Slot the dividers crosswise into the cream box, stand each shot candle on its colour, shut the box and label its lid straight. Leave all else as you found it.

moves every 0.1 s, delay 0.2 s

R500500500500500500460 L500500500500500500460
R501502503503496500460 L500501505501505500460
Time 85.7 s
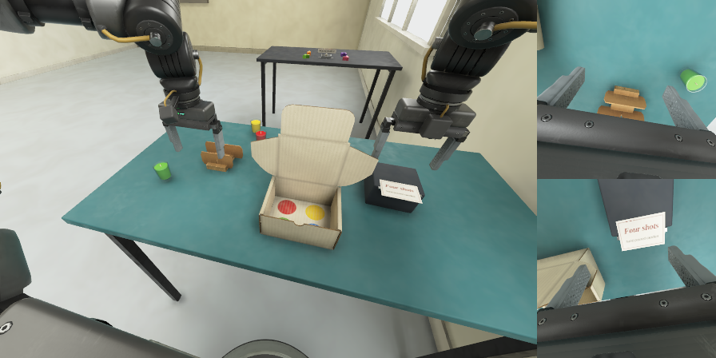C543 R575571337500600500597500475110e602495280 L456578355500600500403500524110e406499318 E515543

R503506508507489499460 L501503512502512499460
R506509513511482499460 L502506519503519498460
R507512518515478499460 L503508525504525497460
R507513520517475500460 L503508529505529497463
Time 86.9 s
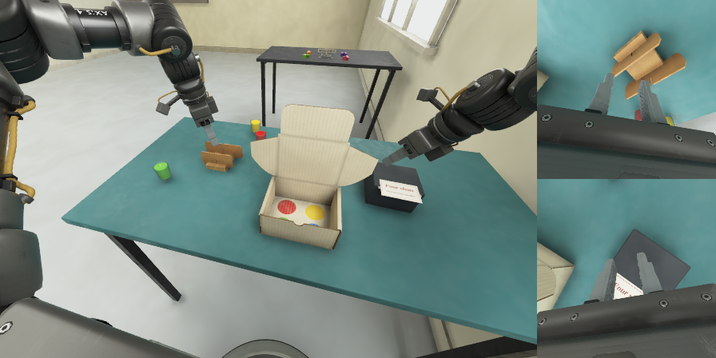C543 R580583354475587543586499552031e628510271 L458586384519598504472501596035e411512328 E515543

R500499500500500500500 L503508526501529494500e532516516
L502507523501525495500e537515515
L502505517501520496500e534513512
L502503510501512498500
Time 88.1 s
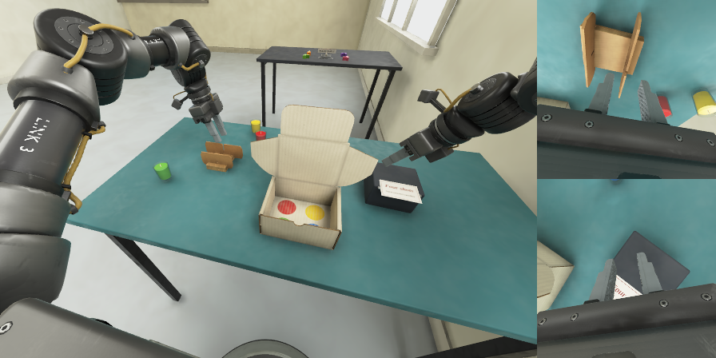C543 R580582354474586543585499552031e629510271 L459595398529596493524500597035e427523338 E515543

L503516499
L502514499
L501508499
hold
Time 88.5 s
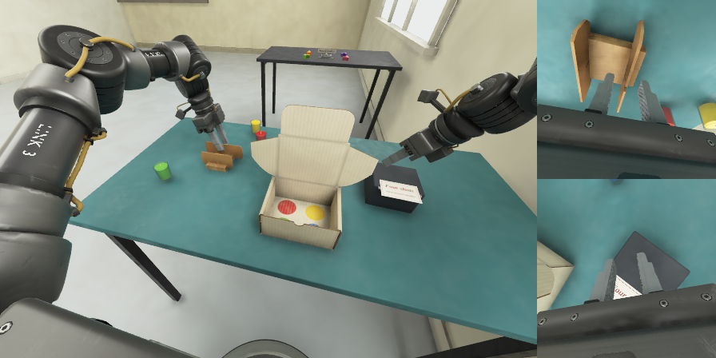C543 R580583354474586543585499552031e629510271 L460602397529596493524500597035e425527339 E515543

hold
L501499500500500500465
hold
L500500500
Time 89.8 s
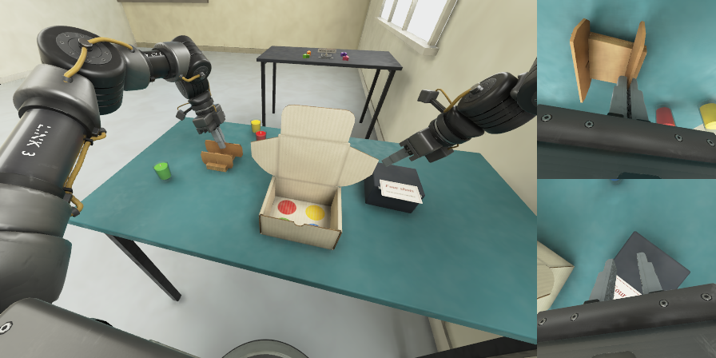C543 R580583354474587543585499552031e629510271 L461597396529596493524500597002e425524337 E515543

L504467461
L504469455
L505471452e465481478
L505471451e470478476
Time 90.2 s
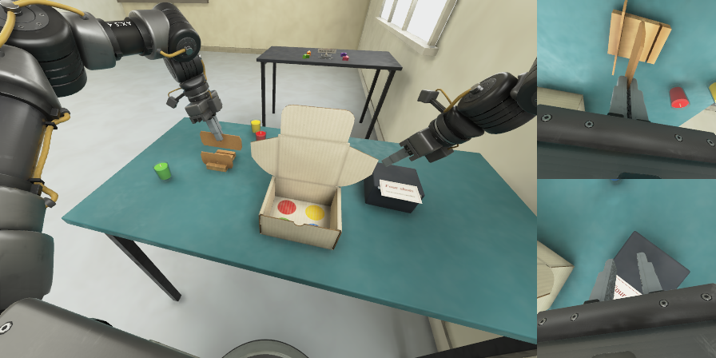C543 R580582354474586543585499552031e629510271 L463583382529596494523499597002e412515330 E515543

L505471451e475478475
L506471452e479482477
L507472452e482484479
L510473451e486481478
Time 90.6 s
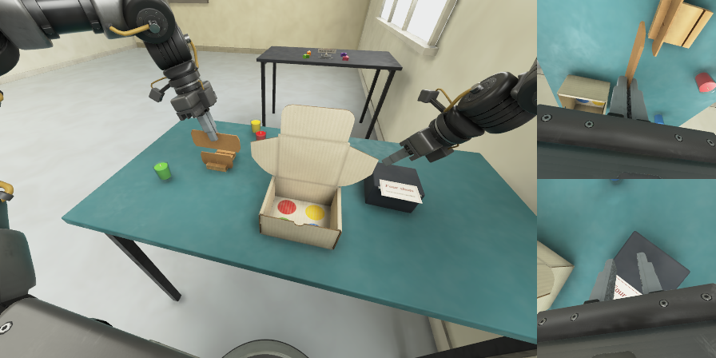C543 R580582354474586543585499552031e629510271 L465571362529596494524499597002e401506320 E515543

L518479452e493483482
L527486454e501488490
L536498462e512495503
L544507470e522501514
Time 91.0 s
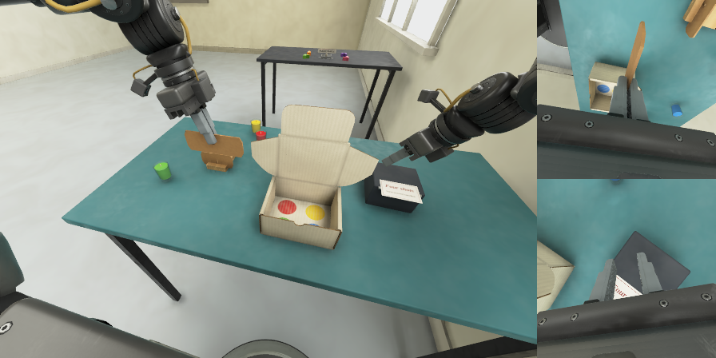C543 R580582354474586543585499552031e629510271 L472562342528596494523499597002e397499313 E515543

L549516478e532504520
L550521484e538504521
L551524487e543505521
L551524488e546506519
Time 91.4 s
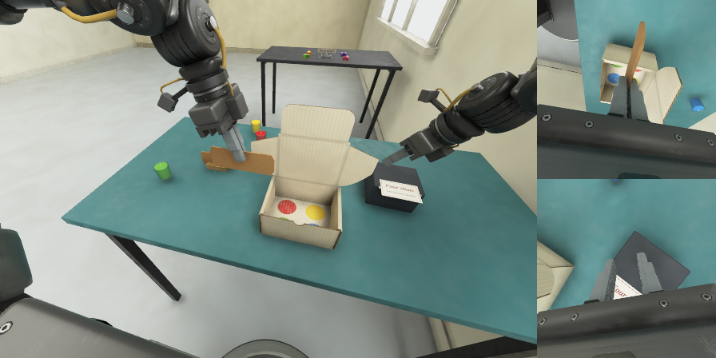C543 R580582354474586543585499552031e629510271 L492567331528596493524500597002e410499320 E515543

L550524488e548507517
L549523488e548508514
L541520490
L530515493
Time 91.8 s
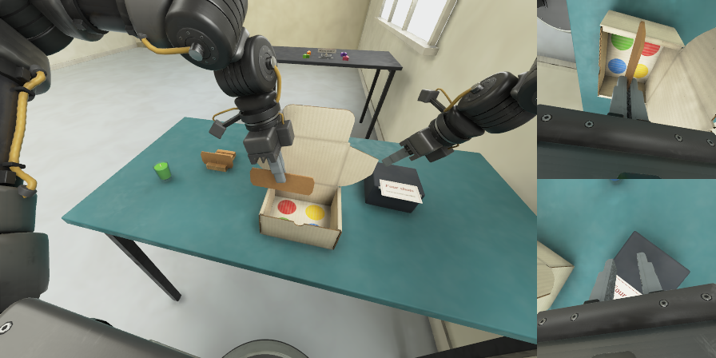C543 R580582354474586543585499552031e629510271 L513577326528596493524500597002e430502327 E515543

L516507496
L505502498
L501500500
hold
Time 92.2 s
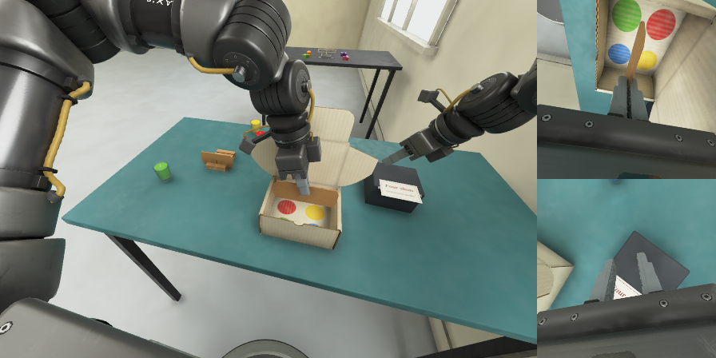C543 R580582354474586543585499552031e629510271 L521581325529596493524500597002e438504329 E515543

L500502501
L500511504
L500522507
L501529509
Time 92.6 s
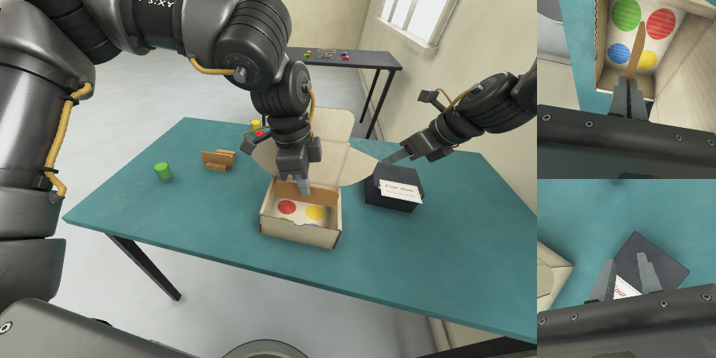C543 R580582354474586543585499552031e629510271 L521583325529596493524500597002e439505330 E515543

L501532508
L500531505e505517509
L499528502e505514507
L500522500
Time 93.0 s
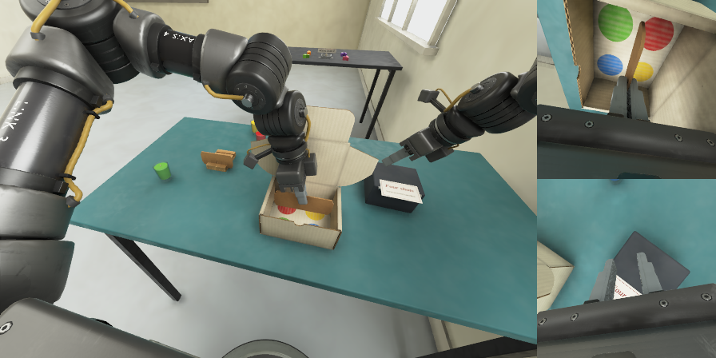C543 R580582354474586543585499552031e629510271 L521596328529596493524500597002e441513334 E515543

L500516499
L500508500
L499502500500500500510
L499501500500500500505
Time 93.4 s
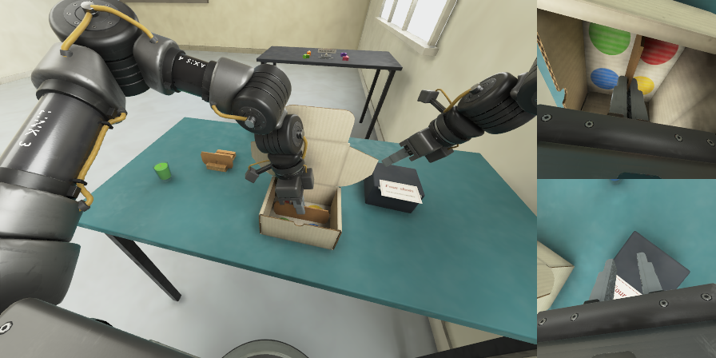C543 R580583354474586543585499552031e629510271 L521603328529596493524500597002e442517336 E515543

hold
L500500500
hold
hold
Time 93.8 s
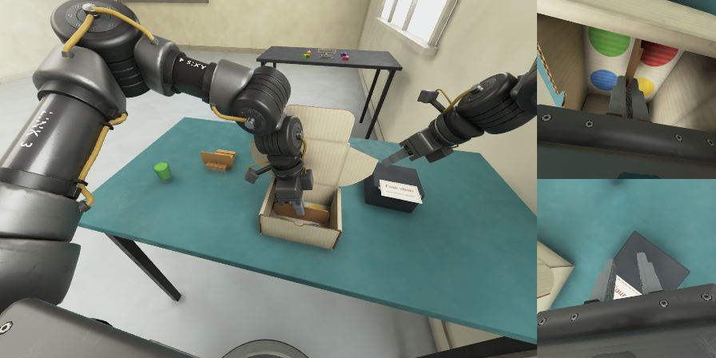C543 R580583354474586543585499552031e629510271 L521604328529596493524500597005e442518336 E515543

hold
hold
L500500500500500500515
hold
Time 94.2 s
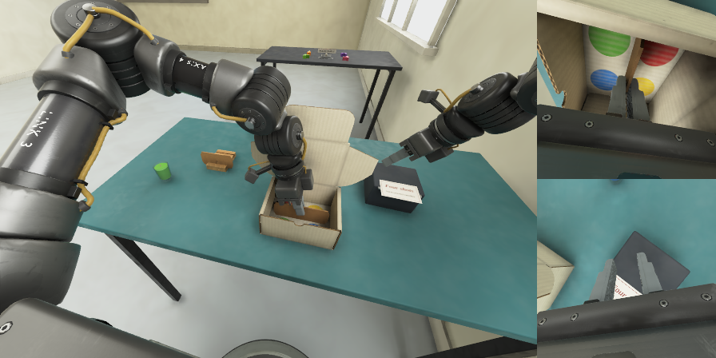C543 R580583354474586543585499552031e629510271 L521604328529596493524500597005e442518336 E515543

hold
hold
hold
hold
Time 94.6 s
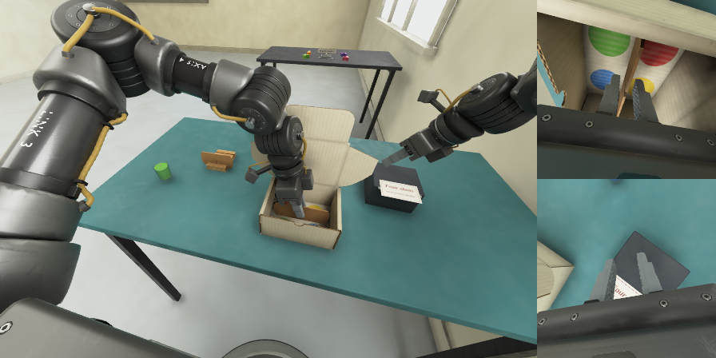C543 R580583354474586543585499552031e629510271 L521604329529596493524500597020e442518336 E515543

hold
hold
hold
hold
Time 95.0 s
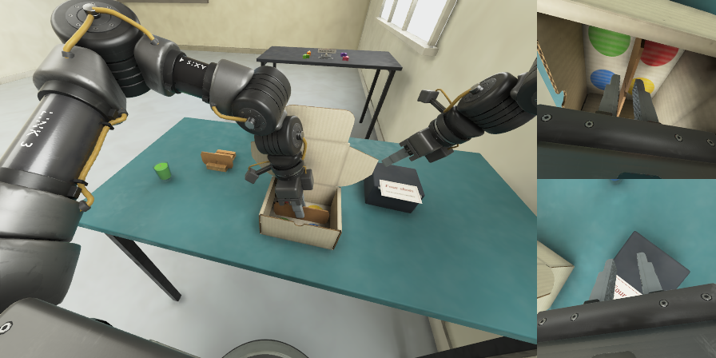C543 R580583354474586543585499552031e629510271 L521604328529596493524500597020e442518336 E515543

hold
L500489499
L500477499
L499469498
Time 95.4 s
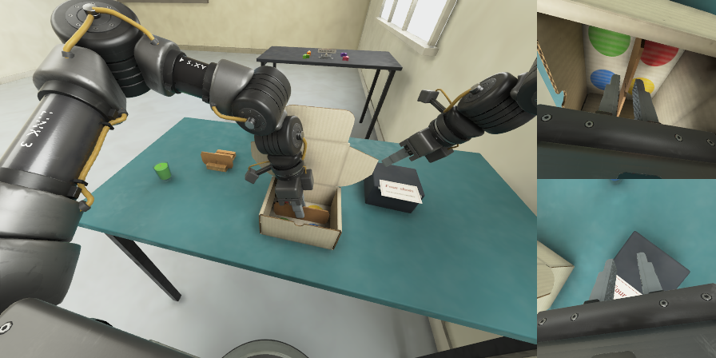C543 R580583354474586543585499552031e629510271 L521602328529596493524500597020e442517336 E515543

L497467496
L489469493
L481474490500500500515e478481488
L478482489
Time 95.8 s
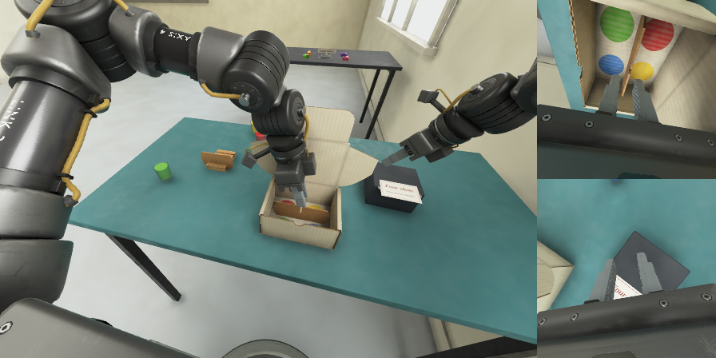C543 R580583354474586543585499552031e629510271 L519589327529596493524500597020e437509332 E515543

L481489490
L489495495
hold
hold
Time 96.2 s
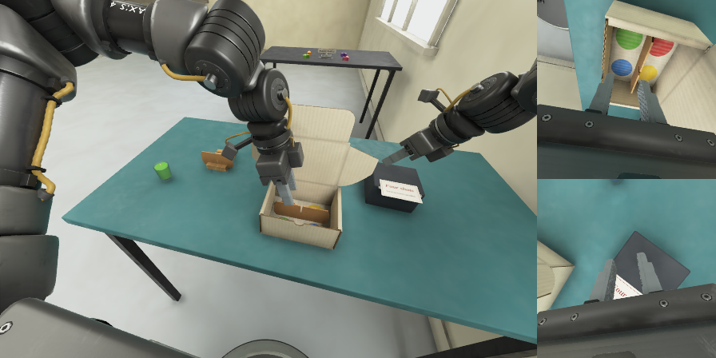C543 R580582354474586543585499552031e629510271 L512583323529595493524500597035e430505329 E515543

hold
hold
hold
R500499500 L500499500
R500496500e500497500 L500496500e501496500
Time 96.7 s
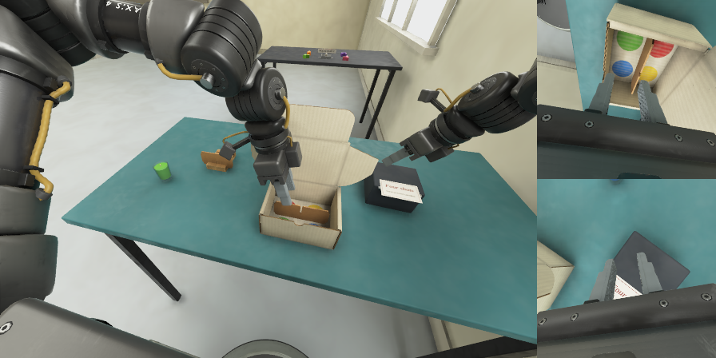C543 R580582354474586543585499552031e629510271 L512583323529595493524500597035e429505329 E515543

R500492500e500492500 L500492499e501491500
R500488500e500487500 L500488499e501487500
R500484499e500484500 L500484500e501484501
R500480500e500480500 L500480500e501480500
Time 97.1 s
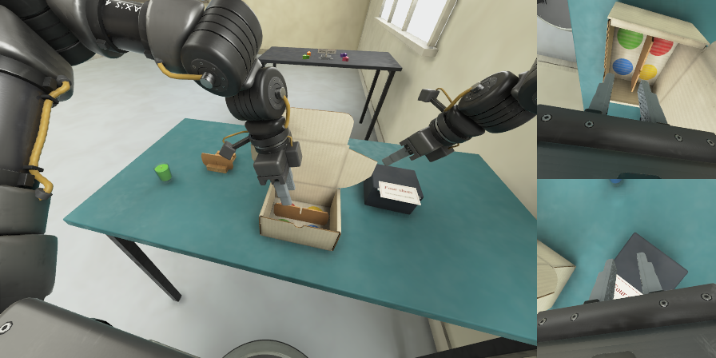C543 R580582354474586543585499552031e629510271 L512583323529596493524500597035e429504329 E515543

R500477500e500478500 L500477500e500478499
R500473500e499477499 L500474500e500476498
R500473500e499477499 L500474500e500477499
R500477499e500478500 L500477499e500479500
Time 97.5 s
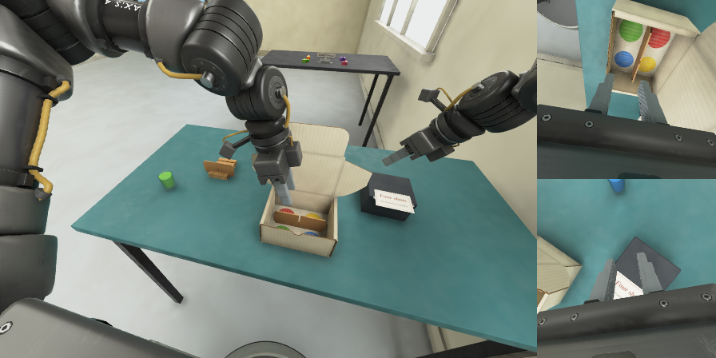C543 R580581354474586543585499552031e629509271 L512582323529596493524500597035e429504328 E515543

R500481499e500480501 L500480500e500480501
R500480500e500479501 L500480500e500479500
R500479500e500479500 L500479500e500479500
R500478500e500478500 L500478500e500478500
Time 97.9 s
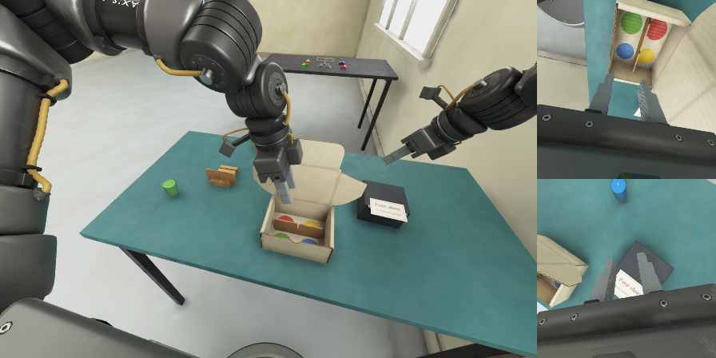C543 R580581354474586543585499552031e629509271 L512582323529595493524500597035e429504328 E515543

R500477500e500478500 L500477500e500478500
R500479500e500479500 L500479500e500479500
R499480500e500480500 L500480500e500480500
R500481500e500481500 L500481500e500480500
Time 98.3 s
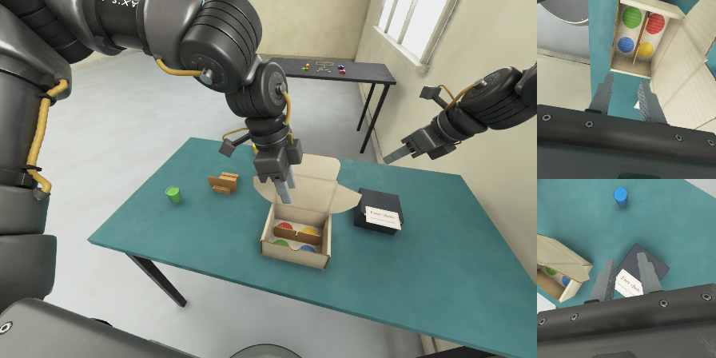C543 R580581355474586543585499552031e629509271 L512581323529595493524500597035e429504328 E515543

R500481500e500480500 L499481499e500480500
R500479500e500479500 L499479499e500479500
R500479499e500479500 L500479500e500479500
R500478499e500479500 L500478500e501479500
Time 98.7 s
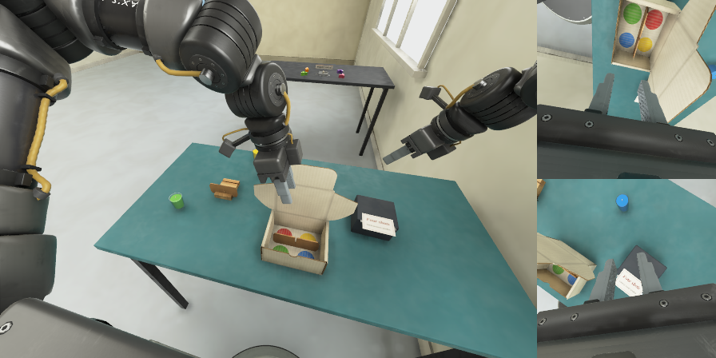C543 R580581354474586543585499552031e629509271 L512582323529596493524500597035e429504328 E515543

R500478500e500478500 L500478500e501479500
R500479500e500479501 L500480500e501479501
R500478500e500478500 L500478500e501478500
R500478500e500478500 L500478500e500478500
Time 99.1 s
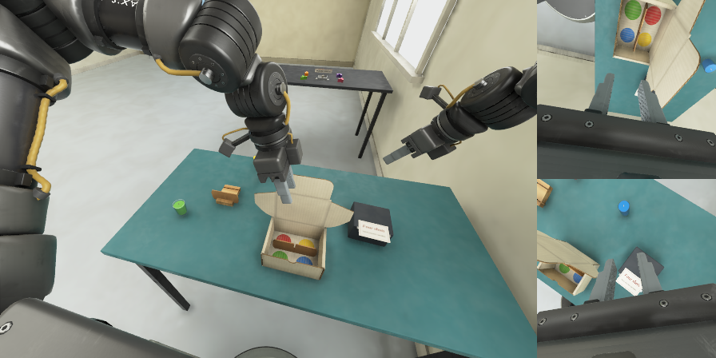C543 R580581354474586543585499552031e629509271 L512582323529596493524500597035e429504328 E515543

R500478500e499478500 L500477500e500478500
R499479500e500479500 L500479500e500479500
R499479500e500480500 L500480500e500479500
R500479500e500479500 L500479500e500479500
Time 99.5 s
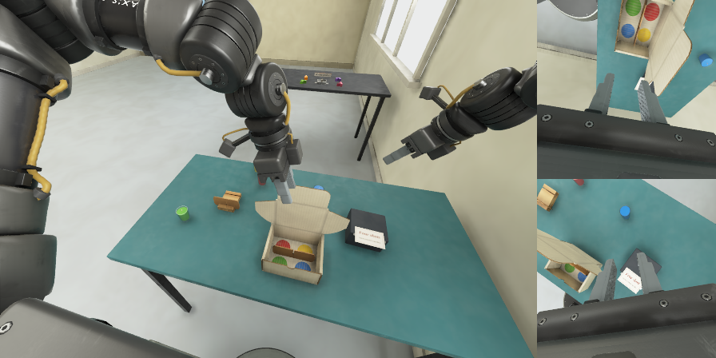C543 R580581354474586543585499552031e629509271 L512582323529595493524500597035e429504328 E515543

R500480500e500479500 L500479499e500479500
R500478500e500479500 L500478499e500479500
R500480499e500480500 L500480500e501480501
R500483500e501481501 L500483500e501481502
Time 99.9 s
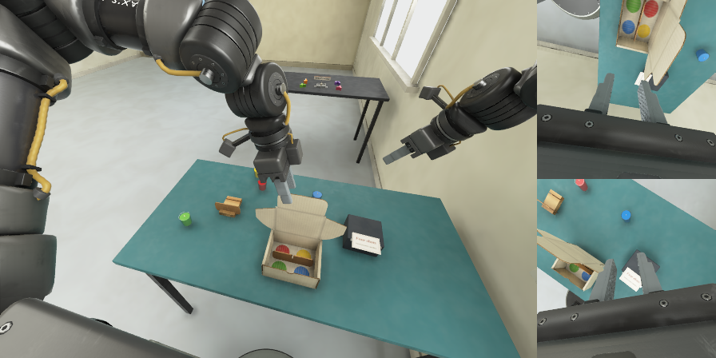C543 R580581354474586543585499552031e628509271 L512582323529596493524500597035e429504328 E515543

R500488500e501485501 L499488500e501485502
R500492500e500490501 L500492500e501490501
hold
hold
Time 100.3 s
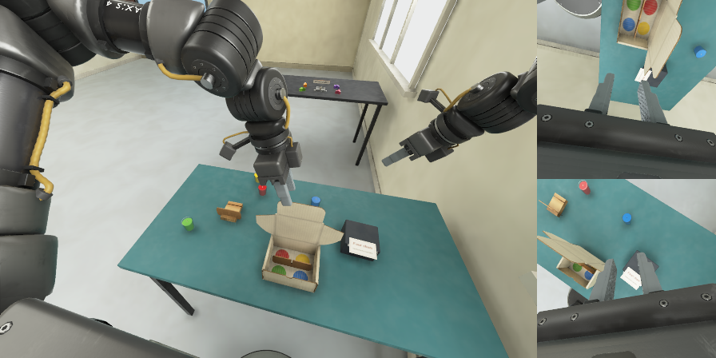C543 R580583354474586543585499552031e629510271 L512584323529596493524500597035e430505329 E515543

R500499500
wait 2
E499501
E488514
E468538
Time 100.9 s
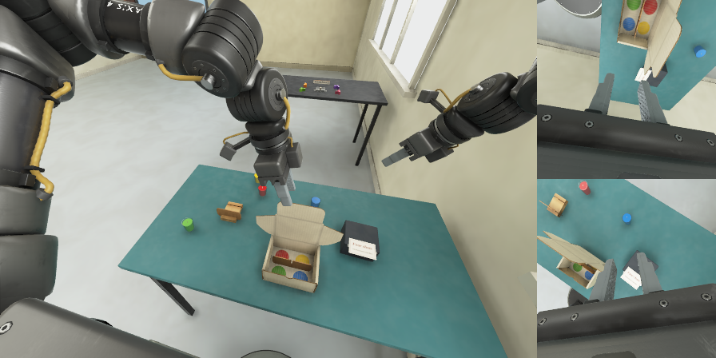C543 R580582355474586543585499552031e629510271 L512583323529595493524500597035e430505329 E515543

E449560
E444567
E457551
hold
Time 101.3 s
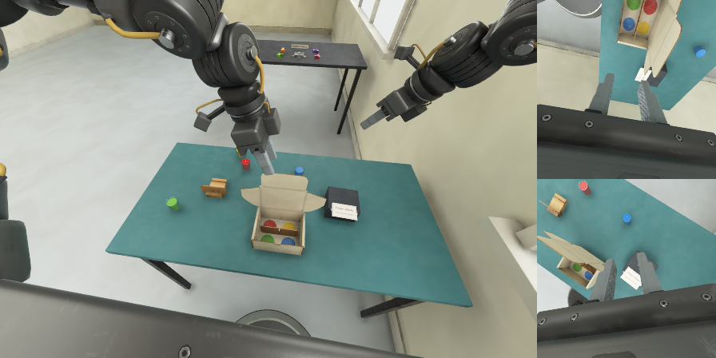C554 R557578368467586538575499566031e620506295 L496579326530595498507500600035e414501318 E505555

hold
hold
hold
hold
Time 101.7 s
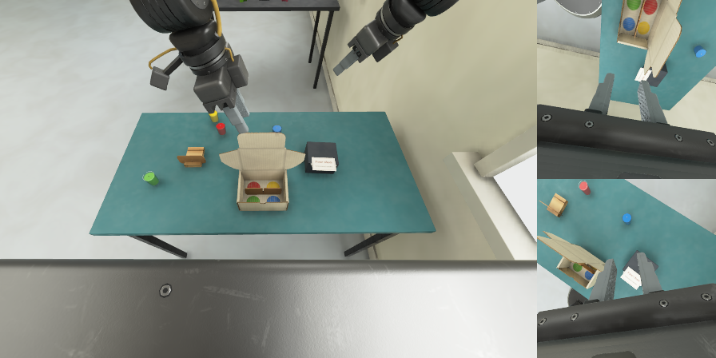C560 R545577374464586535569499572031e614504306 L488577326530595501499500600035e407499311 E500560

hold
L491511506500500503500
L482523512500500505500
L474534518500500507500
L470540522500500508500
L469542522500501509500e501518511
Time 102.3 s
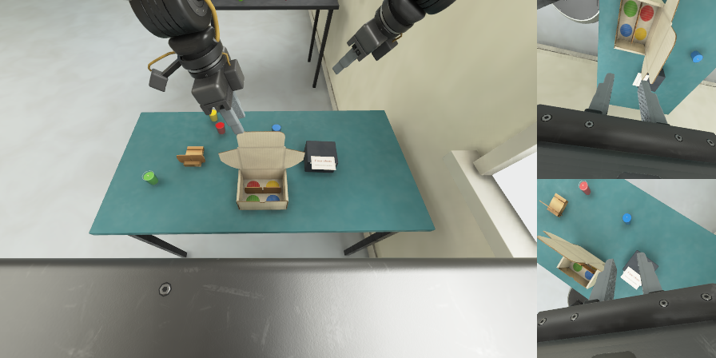C560 R545576374464586535569499572031e614504306 L483584330525597500499500600035e406503314 E500560

L468541522500501509500e503517510
L468541522501500509500e502518510
L468541521501500509500e504521511
L468542522500500509500e506523512
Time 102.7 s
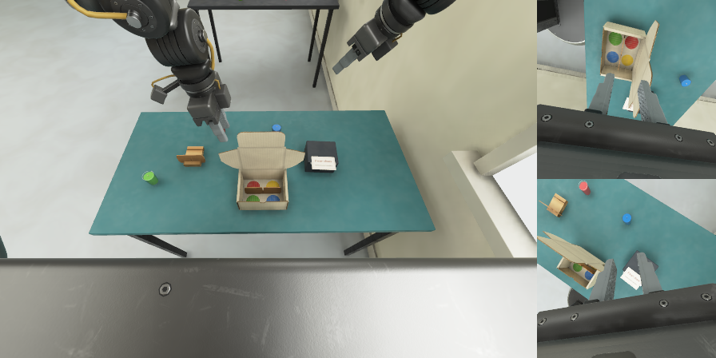C560 R545576374464586535569499572031e614504306 L469602339512599500500500600035e407511318 E500560

L468542523500500509500e508524512
L468542523501500509500e508524511
L469541522501501509500
L469541522501501509500e507532511
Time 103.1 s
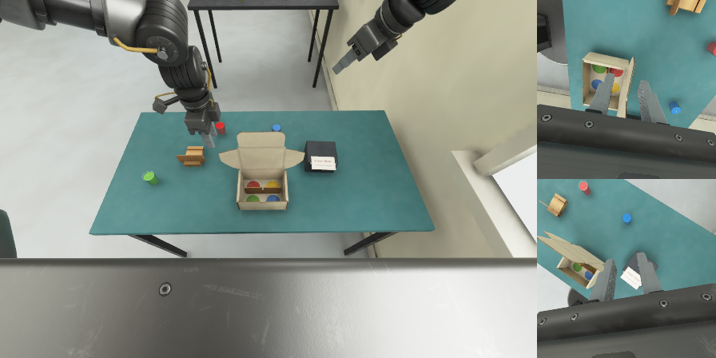C560 R545577374464586535569499572031e614504306 L455620349499600499500501600035e409521323 E500560

L468541523501500509500e504538510
L468541523501500509500e504544509
L468542523501501509500
L469541523501501509500e510540506
